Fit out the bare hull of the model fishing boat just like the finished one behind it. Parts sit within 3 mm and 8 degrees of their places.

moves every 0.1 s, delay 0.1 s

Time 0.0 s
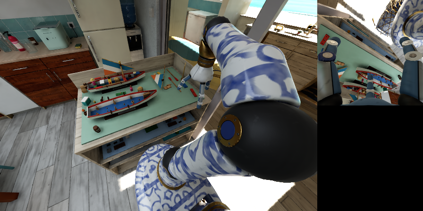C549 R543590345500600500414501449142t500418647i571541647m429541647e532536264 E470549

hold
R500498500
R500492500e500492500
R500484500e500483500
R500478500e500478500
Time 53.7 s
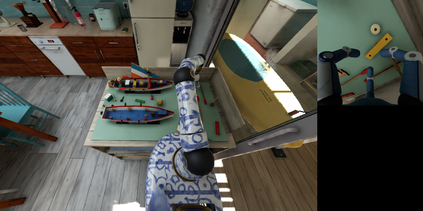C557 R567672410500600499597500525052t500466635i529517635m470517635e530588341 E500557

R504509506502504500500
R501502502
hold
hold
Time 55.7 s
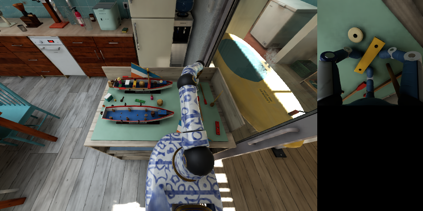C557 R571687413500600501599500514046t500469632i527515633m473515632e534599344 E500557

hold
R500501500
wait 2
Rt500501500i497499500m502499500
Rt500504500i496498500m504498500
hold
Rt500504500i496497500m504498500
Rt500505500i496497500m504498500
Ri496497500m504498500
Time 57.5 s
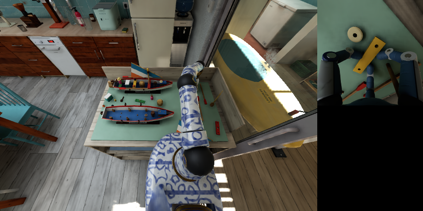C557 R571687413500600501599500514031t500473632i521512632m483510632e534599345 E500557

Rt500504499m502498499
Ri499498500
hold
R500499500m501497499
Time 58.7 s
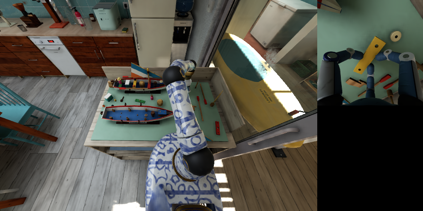C557 R548676400500600502599499512028t500474632i518511632m484511632e512579334 E500557

R439483465499502500500e461474462
R439484464i501497500m501496499e465477460
R439484464498502500500e469479458
R438484464e472482457
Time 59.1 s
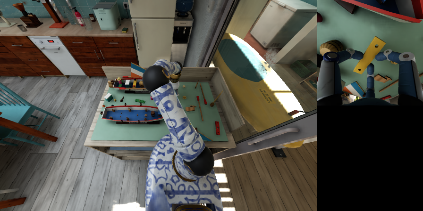C557 R523669385501600502600499510028t500474633i518511632m484511632e495568317 E500557

R439483465499502501500e475484456
R439483465499502501500
R440483465499502500500
R440484465499502500500
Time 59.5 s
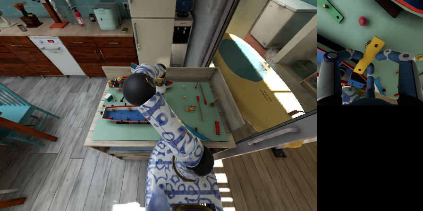C557 R496662370500600502600500507028t500474633i519511632m484510632e484560298 E500557

R439485464499502500500
R439486465499502500500e486499462
R440489466e486503465
R441496466499501501500e487506470
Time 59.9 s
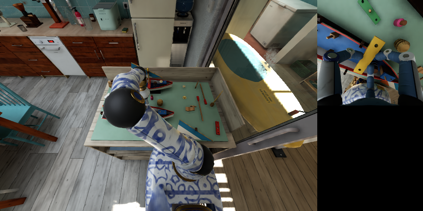C557 R471656354500600501600500504028t500474633i519511632m484510632e478558281 E500557

R450508470
R461518477
R477522488
R490519495
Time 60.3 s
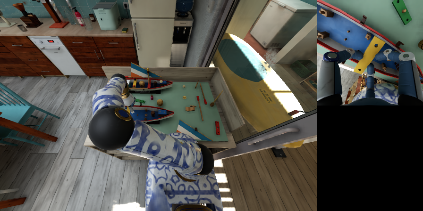C557 R449658342500600501600500503028t500474633i519511632m484510632e473562271 E500557

R498512499
hold
hold
hold
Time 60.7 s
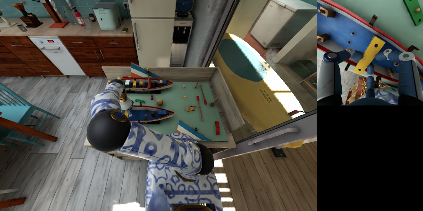C557 R446664340500600501600500503028t500474633i519511632m484510632e470564271 E500557

hold
R500500500501501500500
R501501500503502499500
R501502500504502499500
R501504500
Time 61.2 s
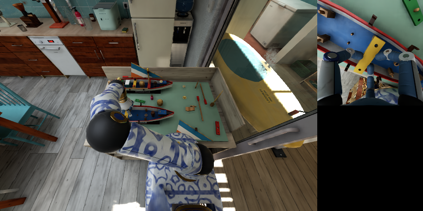C557 R447664340500600502600500501028t500474633i519511632m484510632e470564270 E500557

R500505500
R500505500
R500505500
R500505500
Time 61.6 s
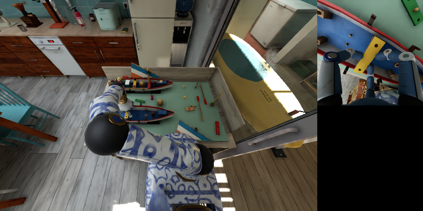C557 R447666340500600505600500500028t500474633i519511632m484510632e470565269 E500557

R500505500
R500505500
R500505500
R500505500
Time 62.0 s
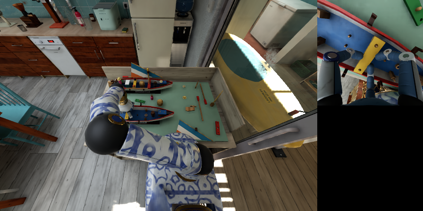C557 R447668340500600505600500500028t500474633i519511632m484510632e469566270 E500557

R500505500
R500505500
R500504500
hold
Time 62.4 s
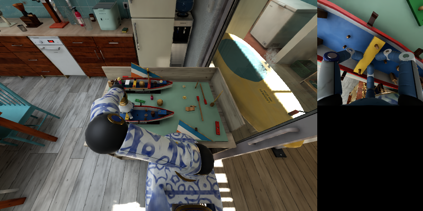C557 R447670340500600505600500501028t500474633i519511632m484510632e468567270 E500557

R500501500
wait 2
Rt500502499i500499500m500498500
Rt500500501i500500501m501500500
Rt500499500i501501500m499500500
Rt500498500i502501500m498501500
Rt500497499i503501499m497501500
Rt500497500i503501500m496501500
Ri503501500m497501500
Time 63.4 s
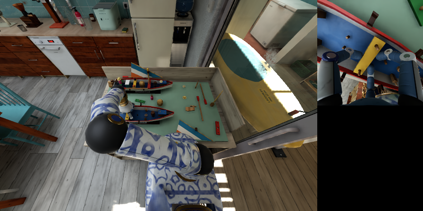C557 R447671340500600505600500500032t500472633i520512632m483512632e468567271 E500557

Rt500501500m498501500
Rt500501500i502501500m496502500
Rt500502500
Rm497501501
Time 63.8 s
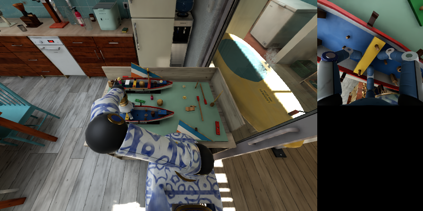C557 R447671340500600505600500501037t500471633i523513632m480513632e468567271 E500557

Rm498500501
hold
R501495500t500501500
R502486500
R510478504e507490498
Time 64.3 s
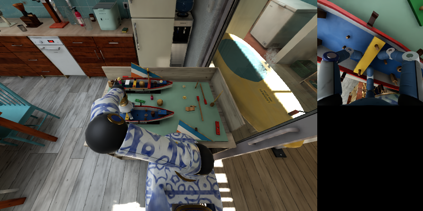C557 R447670340500600505600500501039t500472633i524513632m477513633e469567270 E500557

R525474511e512485502
R541478518499500500500e516482510
R555487523e518483519
R562494526e518487525
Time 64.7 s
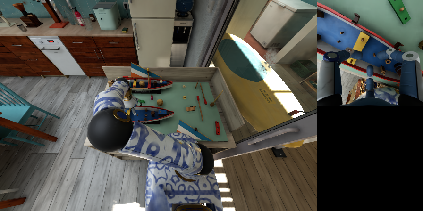C557 R456661345500600504600500501038t500473633i524513632m477513633e473561272 E500557

R564498527e517490528
R564500527e517493531
R564500528500500500500e518496533
R564500528e518499534
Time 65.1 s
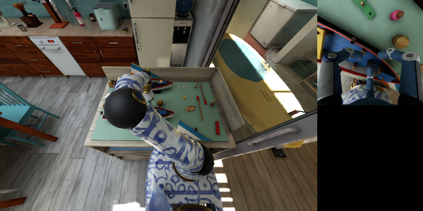C557 R483659356500600504600500501038t500473633i524513632m477513633e481556284 E500557

R564500527
R564500527
R564500528
R565500528
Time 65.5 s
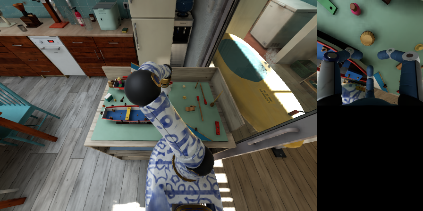C557 R511660368499600503600500501038t500473633i524513632m477513633e490556299 E500557

R565500527500500499500e526513538
R564500527499500500500e528516537
R564500527e532517537
R564500527
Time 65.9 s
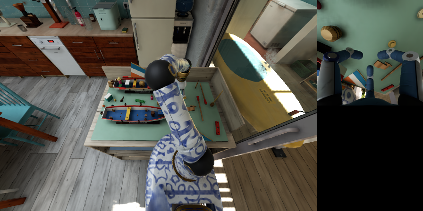C557 R538660380500600501600500501038t500473633i524513632m477513633e502560316 E500557

R564500527
R564501527
R564503527
R563508527
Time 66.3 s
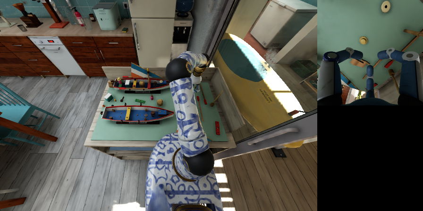C557 R566660391499600501600501501038t500473633i524513632m477513633e520569330 E500557

R561514527500501499500
R554522524e548544519
R541530518
R525530511
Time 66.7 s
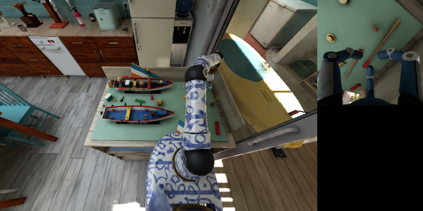C557 R591666402499600499600501500038t500473633i524514632m477513633e542585340 E500557

R511525506
R502516503
R499508501
hold
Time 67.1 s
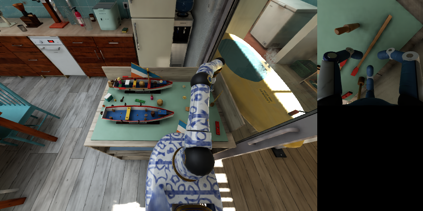C557 R598677405500600500600500500038t500473633i524514632m477513633e550595343 E500557

hold
hold
hold
R500509501t500505500i496498500m504498500
R499518501
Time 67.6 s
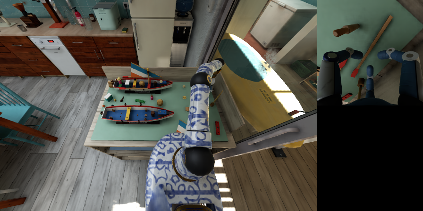C557 R598677405500600500600500500038t500473633i524514632m477513633e550595343 E500557

R499522500i496498500m504498500
R500519500501499500500t500501499i498499499m503498499
R501511500t500499500i499499500m501499500
R500504499500500500500t500500499i498499499m502499499
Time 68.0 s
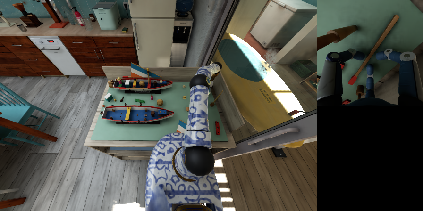C557 R598685406500600501600500500029t500478633i520511632m481511633e550599343 E500557

Rt500502499i495497498m505497498
Rt500501500i499500500m501499500
Rt500500501i501501501m499501501
R500500500m497502501
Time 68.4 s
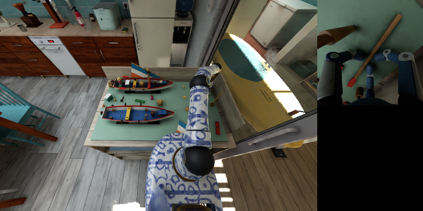C557 R598686406500600501600500500024t500479632i517510631m484509632e550599344 E500557

R500501500
hold
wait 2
R500500500
R500501500
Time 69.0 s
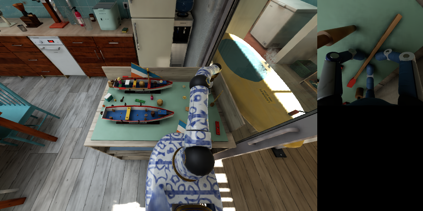C557 R598687406500600501600500500028t500478633i519511632m481511632e550600344 E500557

hold
hold
Rt500504500i498499500m502499500
Rt500506500i496498500m504498500
R500501500
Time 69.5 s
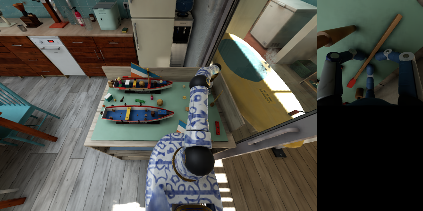C557 R598687406500600501600500500026t500480633i518511632m482511632e550600344 E500557

Rt500504500i496497500m504498500
Rt500503500i496497500m504498500
Rt500504500i496497500m504497500
Ri496498500m504497500
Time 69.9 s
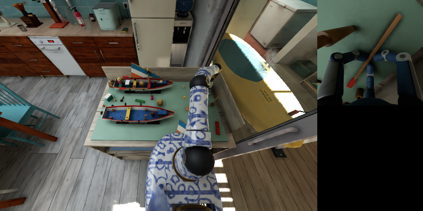C557 R598687406500600501600500500016t500485633i514508632m486509632e550600344 E500557

Rt500499500i500500501m504497500
Ri501500500m504497500
Rm504497500
Rm504497500
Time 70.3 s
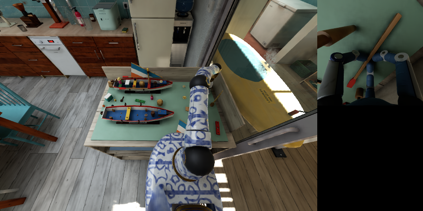C557 R598687406500600501600500500012t500484633i512507633m489506633e550600344 E500557

Rt500502499i498499499m501499499
Rt500504498i495498497m503498497
hold
Ri497498498m502498498
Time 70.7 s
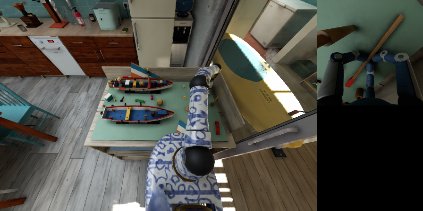C557 R598687406500600501600500500009t500485632i510507631m491506632e550600344 E500557

Ri500498500
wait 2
R500490500
R499479499
R495462496
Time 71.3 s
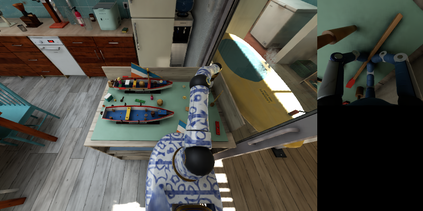C557 R598684405500600501600500500008t500485632i510506631m492506632e550599343 E500557

R490449493500498500500
R482445487500489499500
R474448479499478499500
R463456471499468500500m501497499e463450476
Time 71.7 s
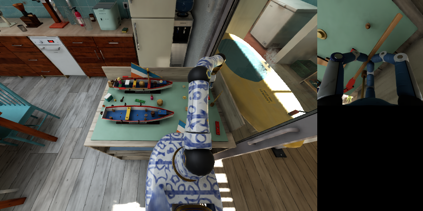C557 R592664402501600502599499511008t500485632i510506631m492506632e544584340 E500557

R455466465499460500500
R449479462499455500500
R448489460499452500500
R450497461499450499500
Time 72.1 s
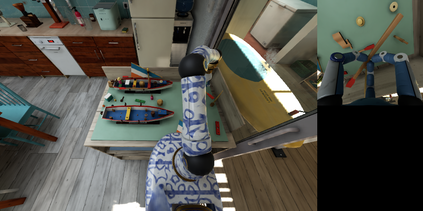C557 R573651387500600502576498565008t500485632i510506631m492506632e529562327 E500557

R452501463499450499500
R453503465498450499500
R455504467498450499500e493478467
R456504469499450500500e496482470
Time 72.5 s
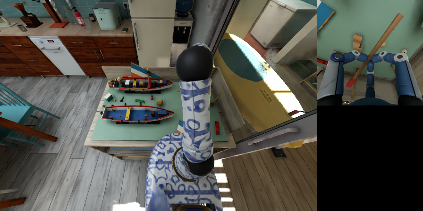C557 R553652371501600502514498599008t500485632i510506631m492506632e523547309 E500557

R455504471499450500500
R456503473499451499500i501498500m500497499
R456503474499451499500
R456503475499451500500
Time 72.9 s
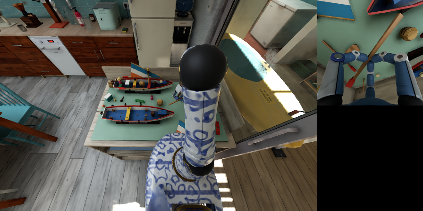C557 R534653359501600502443499582008t500485632i510506631m492506632e522540297 E500557

R456503476499451500500
R455503476499451500500
R454503477499451500500
R453503478499451500500
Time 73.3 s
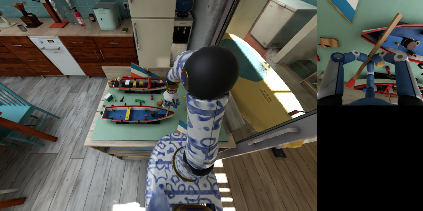C557 R515655348501600501403501523008t500485632i510506631m491506632e523537289 E500557

R451503479499451500500
R449504478500452500500
R447504478500452500500
R444504478499451500500e482504499
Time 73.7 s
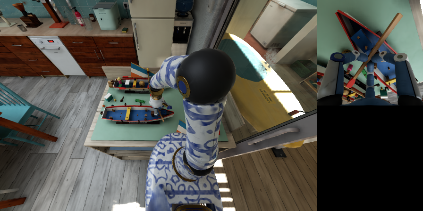C557 R494657339501600501412502453008t500485632i510506631m491506632e520536286 E500557

R441504478499451500500
R438504477499454500500
R438504477499458500500
R444505479500465501500
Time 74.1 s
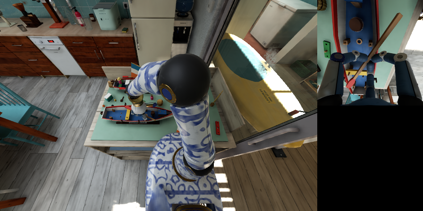C557 R468658329502600501464501407008t500485632i510506631m491506632e511539286 E500557

R453506482500473501500
R469509489500483501500
R482511494500492501500
R493508498500497501500
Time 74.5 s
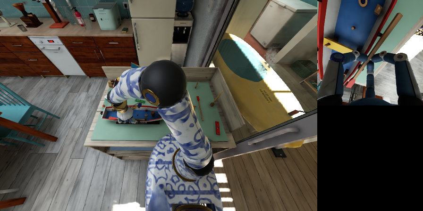C557 R451662322502600501499501400008t500485632i510506631m491506632e502544289 E500557

hold
hold
hold
hold
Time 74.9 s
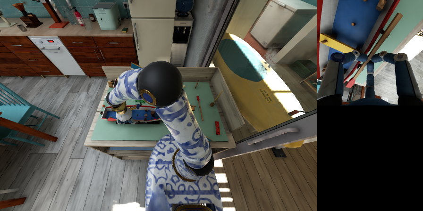C557 R450663322501600501500501400008t500485632i510506631m491506632e500545290 E500557

hold
R501501500
R501502500501500500500
R501503500
R501503500
R500504500
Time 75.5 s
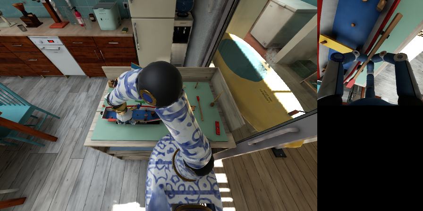C557 R450664322501600502500502400008t500485632i510506631m491506632e500545290 E500557

R500504500
R500504500
R500505500
R500505500
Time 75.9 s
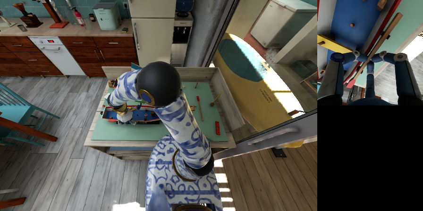C557 R450666322501600502500502400008t500485632i510506631m492506632e499545290 E500557

R500504500
hold
R500501500
hold
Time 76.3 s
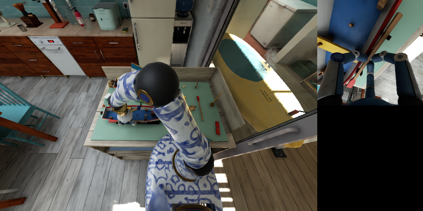C557 R450667321501600502500502400009t500485632i510506632m491506632e499546291 E500557

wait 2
Rt500501500i500499500m500499500
Rt500499500i501500500m499500500
Rt500498500i501501500m499501500
Rt500498500i502501500m498501500
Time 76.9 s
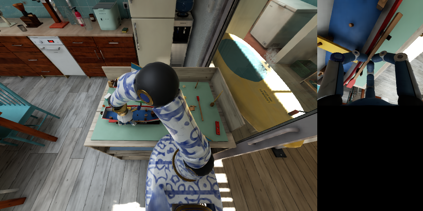C557 R450667321501600502500502400009t500485632i511506632m492506632e499546291 E500557

Rt500498500i503502500m497502500
Rt500497500i503502500m497502500
Rt500499499i503502500m495502500
Rt500499500m496502501
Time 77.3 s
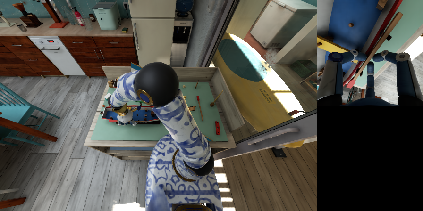C557 R450668321501600502500502400015t500482632i513508632m489508632e499546291 E500557

Ri502501501m496501501
Rt500500501
hold
hold
R501491501t500495500i505503500m495503500
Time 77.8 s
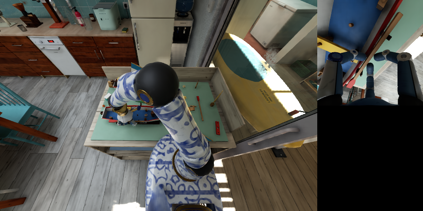C557 R450668321501600502500502400021t500481633i516509632m484509632e499546291 E500557

R504483503t500490500i509505500m491505500
R514482512500502500500
R526485523500505500500e515492499
R538491535500509500500
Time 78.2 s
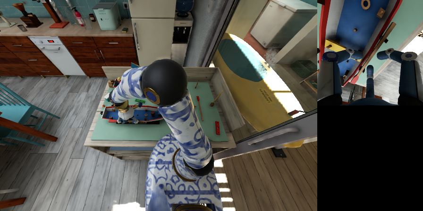C557 R454661325501600502498502400038t500472633i523514632m477513632e502544290 E500557

R546495542500512500500
R550497546500514500500
R551497546500515500500
R551497546500517500500
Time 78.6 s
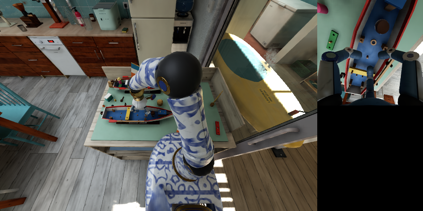C557 R473659343500600502480502402041t500471633i524514633m475514632e510542293 E500557

R550497547500518500500
R550498547500519500500
R551498546500520499500
R551497546500520499500e509511522
